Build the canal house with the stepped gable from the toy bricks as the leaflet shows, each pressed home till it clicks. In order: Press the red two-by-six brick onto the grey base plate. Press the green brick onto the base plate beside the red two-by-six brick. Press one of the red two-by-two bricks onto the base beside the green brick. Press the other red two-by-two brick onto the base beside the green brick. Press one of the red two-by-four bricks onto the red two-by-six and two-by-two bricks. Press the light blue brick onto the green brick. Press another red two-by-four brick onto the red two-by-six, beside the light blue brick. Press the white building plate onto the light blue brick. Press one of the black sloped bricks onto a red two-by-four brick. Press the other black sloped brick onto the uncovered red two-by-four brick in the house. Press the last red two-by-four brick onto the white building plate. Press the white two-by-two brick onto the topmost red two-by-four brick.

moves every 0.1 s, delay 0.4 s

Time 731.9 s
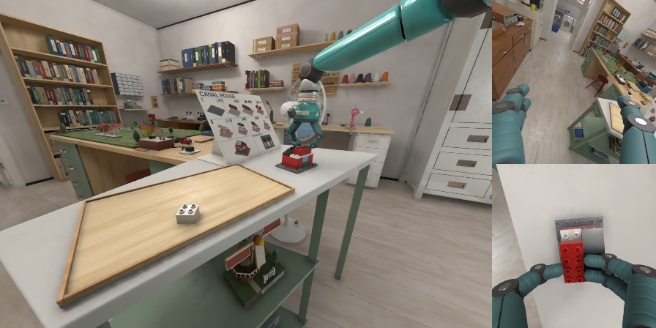C519 R548530387500600499439501579028t500477629i512522630m488522631e589450329 L415453162433537564553464576126t500575645i512426647m488426647e424499111 E455519

R470500467523506506500
R469500466523506509500
R467501464520507512500
R464501463510508513500
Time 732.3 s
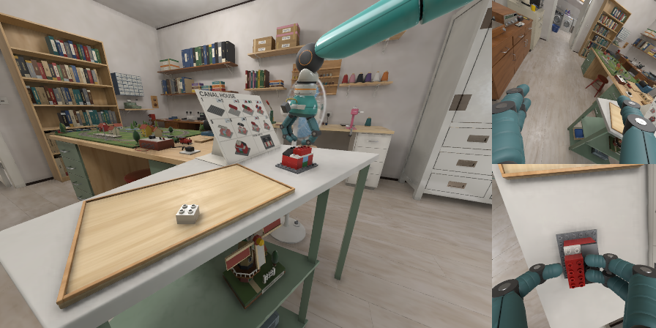C519 R538525378500598518444485581029t500476629i512522631m488523631e594442323 L415453162433537564553463576126t500575645i512426647m488426647e424499111 E455519

R462501462499508513500
R461500463491509511500
R461501463486510508500
R460501463485510507500e475525523
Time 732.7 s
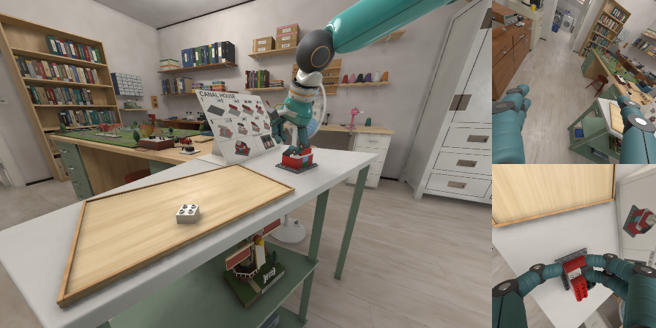C519 R524525364490587548456453577030t500476629i512522631m488523631e595441322 L415453162433537564553463576126t500575645i512426647m488426647e424499111 E455519

R460502462486510506500e468524523
R460503461485510503500e462526524
R460503462483510499500
R460504464483510496500
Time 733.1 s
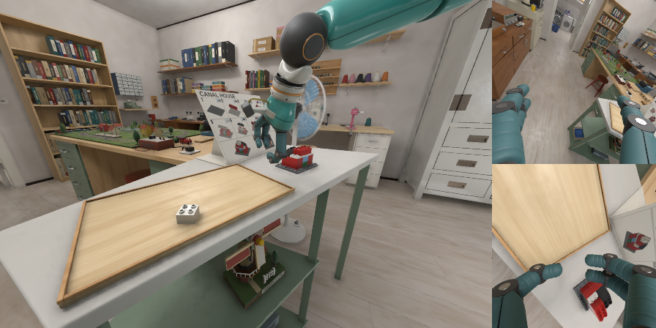C519 R507525348483591538474459588030t500476629i512522631m488523631e587450331 L415453162433537564553464576126t500575645i512426647m488426647e424499111 E455519

R460507464484509493500
R462508465486508491500
R465510467489506492500
R474516476494504495500
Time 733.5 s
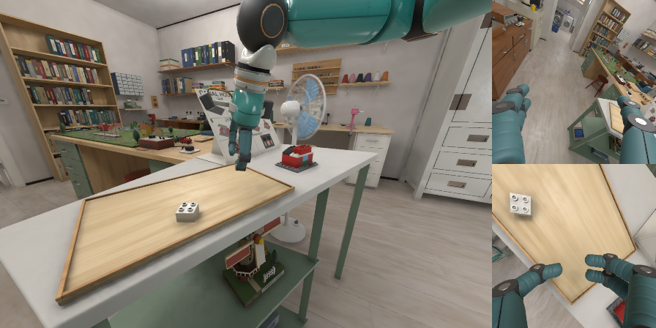C519 R490525331485597519489480597030t500476629i512522631m488523631e567461341 L415453162433537564553463576126t500575645i512426647m488426647e424498110 E455519

R484520485497503497500
R493514493
R498505498
R500501500
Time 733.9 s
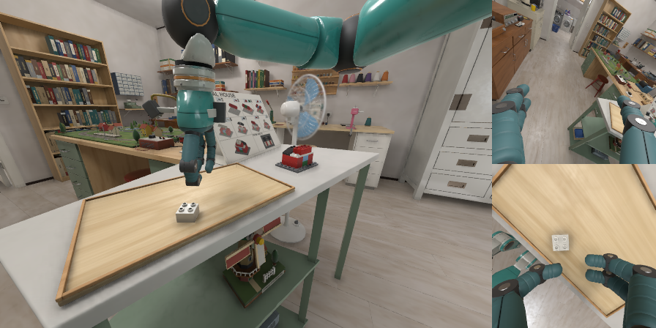C519 R475529316498600501499499600030t500476629i512522631m488523631e544472343 L415453162433537564553463576126t500575645i512426647m488426647e424498110 E455519

R500500500500500500500
R500501500
R501507500500500499500
R502514501
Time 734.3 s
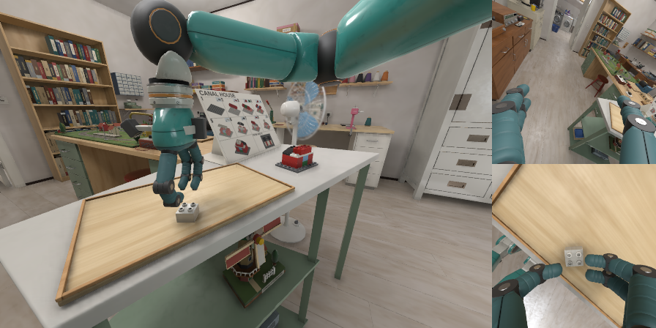C519 R472534313500600500501500600030t500476629i512522631m488523631e541475343 L415453162433537564553463576126t500575645i512426647m488426647e424498110 E455519

R501514501499499499500
R500511500
R500507500
R500505500
hold
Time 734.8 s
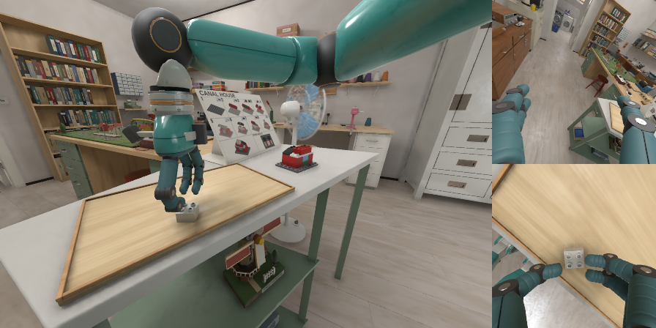C519 R472538314501600499501501600030t500476629i512522631m488523631e541477343 L415453162433537564553463576126t500575645i512426647m488426647e424498110 E455519

hold
Rt500506500i500496500m500496500
Rt500512500i500489500m500489500
Rt500503499i500498499m500498499
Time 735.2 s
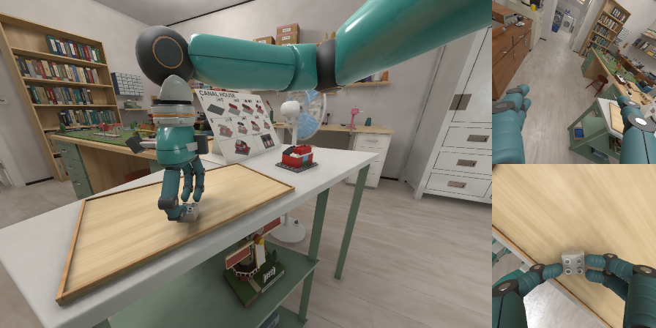C519 R472541314501600499500501600030t500476629i512522631m488523631e541478342 L415453162433537564553463576126t500575645i512426647m488426647e424498110 E455519

Rt500501500i500498500m500498500
Rt500501497i500497498m500497498
Rt500505497i500494498m500494498
Rt500509495i500492496m500492496
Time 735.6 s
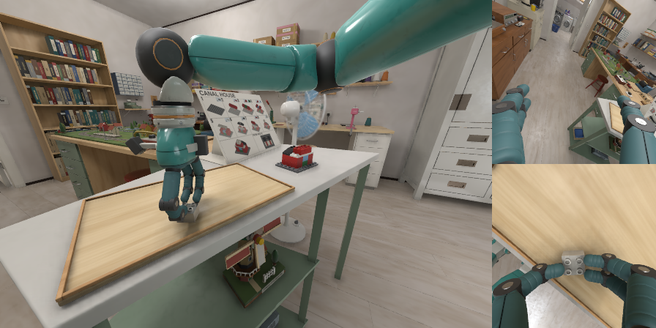C519 R472541313501600499500501600019t500482630i512518631m488518631e541478342 L415453162433537564553463576126t500575645i512426647m488426647e424498110 E455519

Rt500509495
Rt500510495i500491497m500492497
hold
Ri500491496
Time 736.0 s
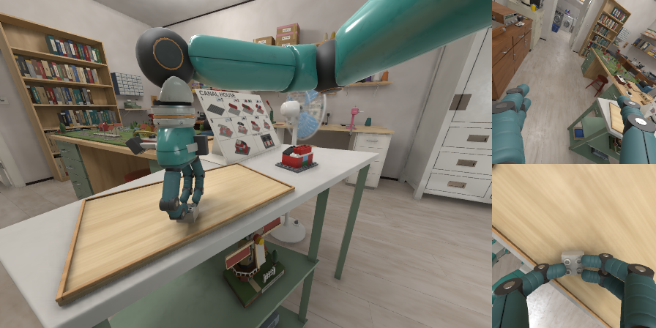C519 R472541313501600499500501600019t500481629i512517630m488517630e541478342 L415453162433537564553463576126t500575645i512426647m488426647e424498110 E455519

R500498500t500511494e500495499
R501485501
R503470503501499501500
R513464511504496504500
R524462522507494508500
R533469530511492509500
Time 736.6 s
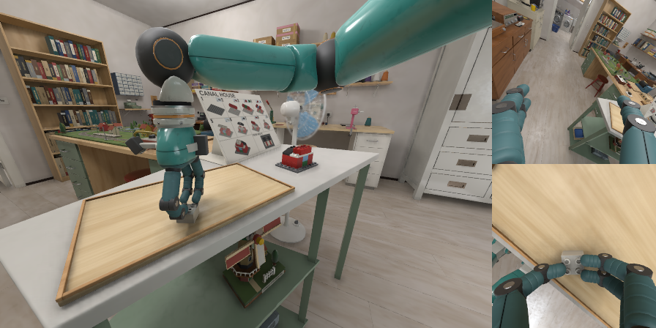C519 R473540313501600499500501600018t500481630i512516631m488516630e541476342 L415453162433537564553463576126t500575645i512426647m488426647e424499111 E455519

R538477534514491509500
R540483537516490507500
R541486538517490504500
R541489539515489499500
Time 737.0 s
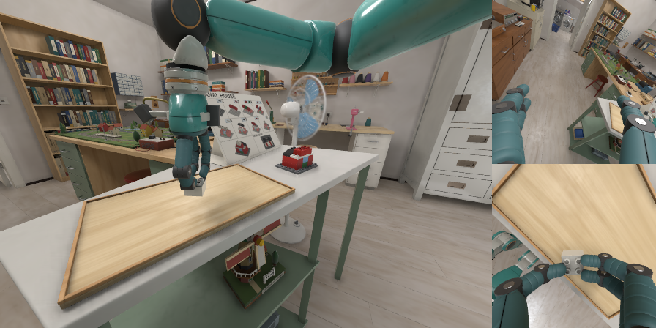C519 R479525320493600506494493600018t500481630i512516631m488516630e557466343 L415454162433537564553463576126t500575645i512426647m488426647e425499111 E455519

R541491540514489496500
R541493541514489494500
R542495540515490492500
R541497540514490491500
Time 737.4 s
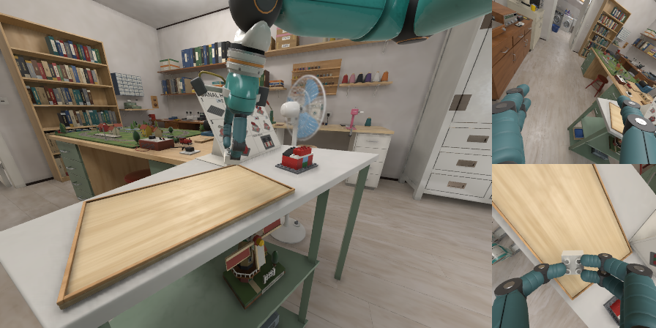C519 R496518337482595527481469593018t500481630i512516631m488516630e582452334 L415454162433537564553463576126t500575645i512426647m488426647e424499111 E455519

R540498539510491490500
R539498539499492488500
R536499538487492487500
R533500537479492489500
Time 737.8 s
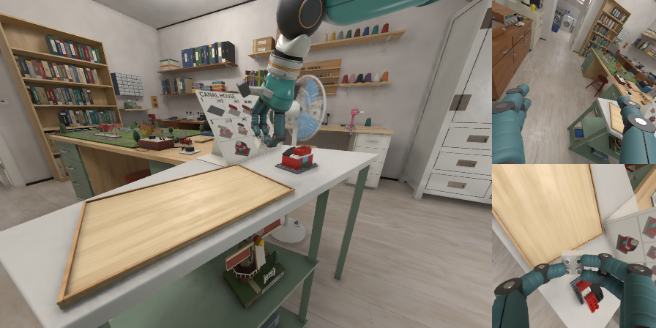C519 R514515354485589544463454581018t500481630i512516631m488516630e595439321 L415454162433537564553463576126t500575645i512426647m488426647e424499111 E455519

R531501534476493491500
R531502533476493494500
R530505532478494497500
R525511527485495498500
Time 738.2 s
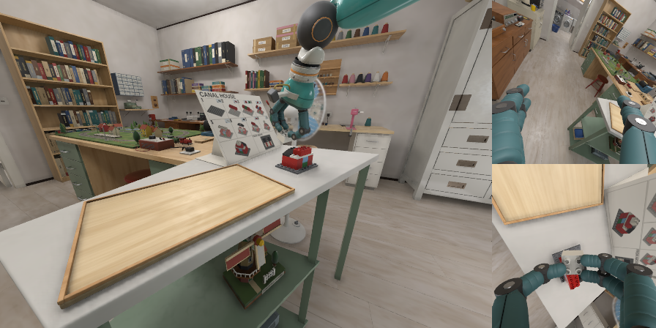C519 R531515371495593535446468578018t500481630i512516631m488516630e596437319 L415454162433537564553463576126t500575645i512426647m488426647e424499111 E455519

R519515520492496499500
R511510510
R504503503
hold
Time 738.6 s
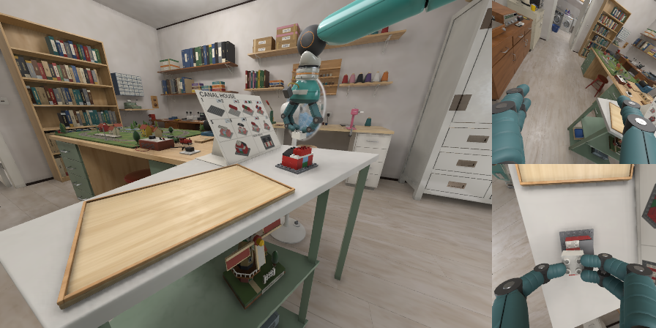C519 R544517384500600502437499578018t500481630i512516631m488516630e591447327 L415454162433537564553463576126t500575645i512426647m488426647e424499111 E455519

hold
R500504501501500499500
R500509501502500498500
R500510500
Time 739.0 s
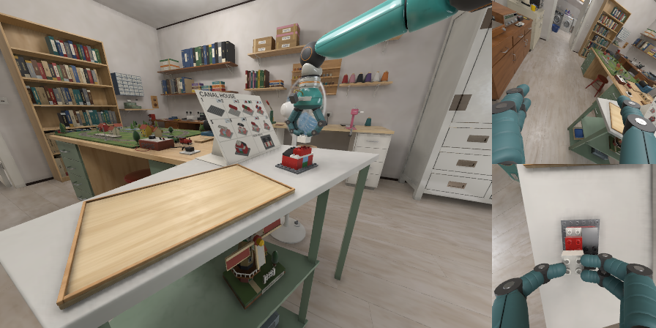C519 R548520387501600497435503576018t500481630i512516631m488516630e589449329 L415454162433537564553463576126t500575645i512426647m488426647e424499111 E455519

R500509500
R500508500
R500506500
R498503500
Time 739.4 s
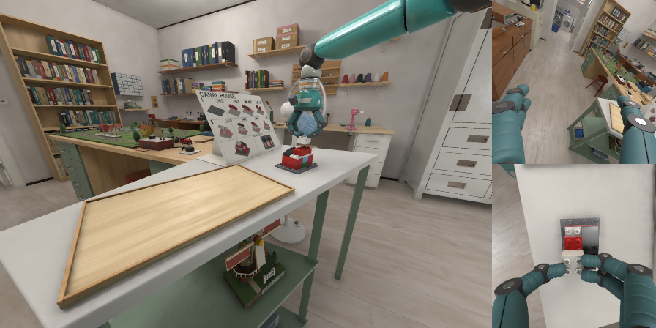C519 R548523388503600499435503576018t500481630i512516631m488516630e589449329 L415454162433537564553464576126t500575645i512426647m488426647e424499111 E455519

R497502501
R499502502
R503501502
R504502500
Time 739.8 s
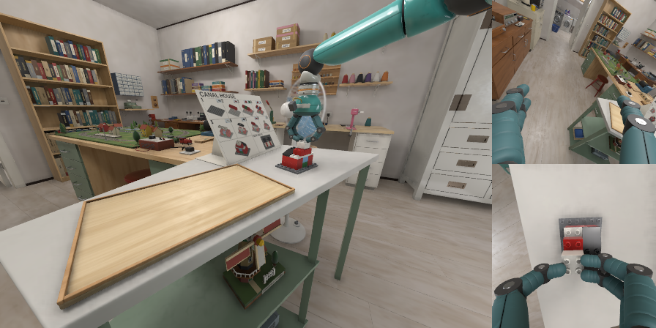C519 R548525388503600499435502576018t500481630i512516631m488516630e589450329 L415454162433537564553463576126t500575645i512426647m488426647e424499111 E455519

R503504498
R500509497
R499513498
R499512499
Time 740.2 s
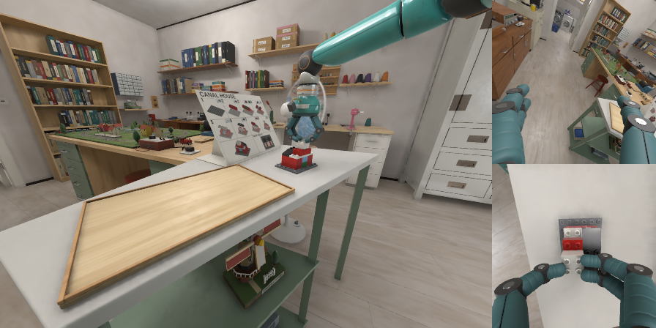C519 R548526388502600499435502576018t500481630i512516631m488516630e589450329 L415454162433537564553463576126t500575645i512426647m488426647e425499111 E455519

hold
hold
R499506499
R499502499t500508497i500493498m500494498
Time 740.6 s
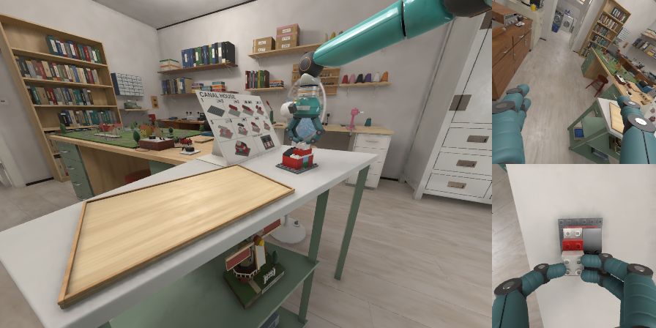C519 R548527388502600500436502576019t500481629i512517630m488516630e589451330 L415454162433537564553463576126t500575645i512426647m488426647e424499111 E455519

R499500500t500503498i500498499m500498499
R499498500t500499500i500501500m500501500
Rt500498500i500502500m500502500
Rt500496500i500504500m500504500
Rt500497500i500504500m500504500
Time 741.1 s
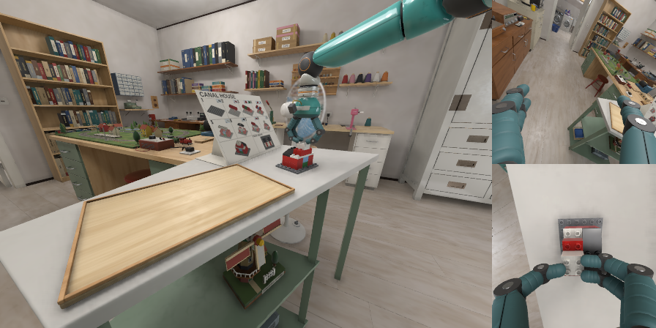C519 R548527388503600499435502576019t500481629i512516630m488516630e589451329 L415454162433537564553464576126t500575645i512426647m488426647e424499111 E455519

Rm500503501
Rm500502501
hold
R500498500t500497500i500504500m500504500
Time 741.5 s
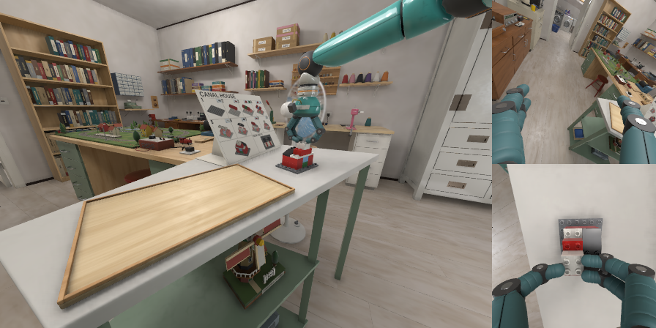C519 R548526388503600499435502576024t500478629i512519630m488518629e589451329 L415454162433537564553463576126t500575645i512426647m488426647e424499111 E455519

R500485499501500500500t500489502i500512502m500512502
R500470498504500500500t500486507i500514507m500515507
R500458494511500500500i500512507m500512507
R500453490517500501500t500494505i500508506m500508506
R500453482521499501500e525464462
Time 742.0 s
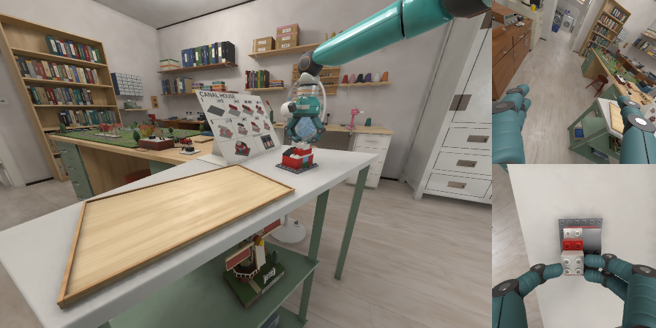C519 R548525388503600499435502576030t500475629i512523630m488523630e589450329 L415454162433537564553464576126t500575645i512426647m488426647e424499111 E455519

R500459474523499500500e526467456
R500471465523500501500e524469452
R500483460521500501500
R499500462515500501500t500499500
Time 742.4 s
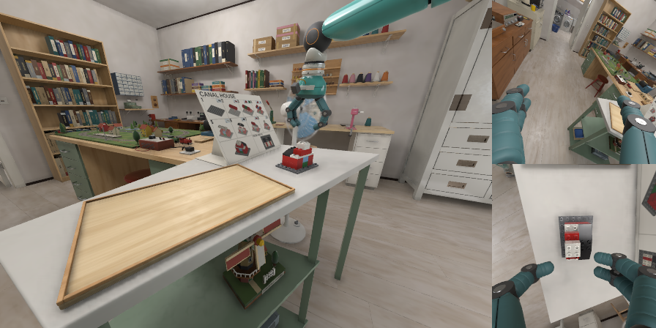C519 R548507385502598519435487575058t500462636i512537638m488537638e597436317 L415454162433537564553464576126t500575645i512426647m488426647e424499111 E455519

R498511469510499500500
R499511483505499500500
R500505494
hold
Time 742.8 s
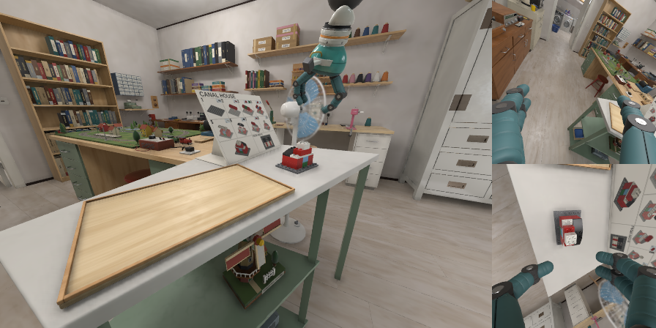C519 R548496371501587550435463566059t500462637i512538639m488538639e606424298 L415454162433537564553463576126t500575645i512426647m488426647e424499111 E455519

hold
hold
hold
hold
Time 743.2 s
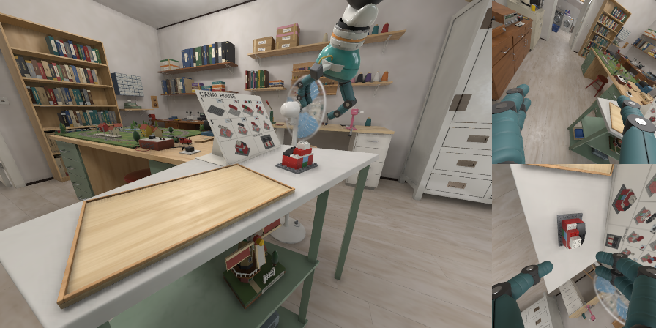C519 R547499365501583556435458563060t500461637i512538639m488538639e606422295 L415454162433537564553463576126t500575645i512426647m488426647e424499111 E455519

hold
hold
hold
hold
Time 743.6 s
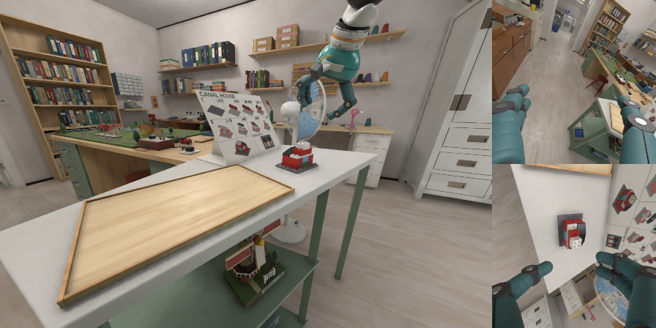C519 R547499365501583555435458563060t500461637i512538639m488538639e606423295 L415454162433537564553463576126t500575645i512426647m488426647e424499111 E455519

hold
hold
hold
hold
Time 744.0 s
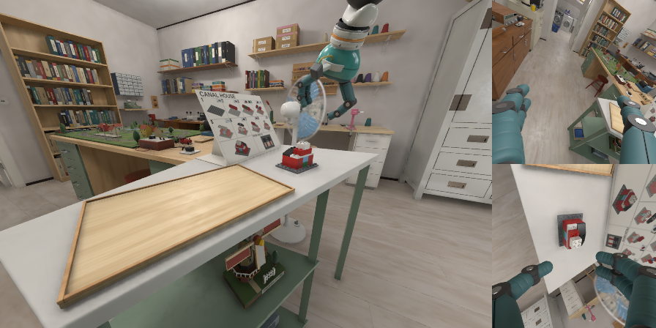C519 R547499365501583555435458563060t500461637i512538639m488538639e606423295 L415454162433537564553463576126t500575645i512426647m488426647e424499111 E455519

done
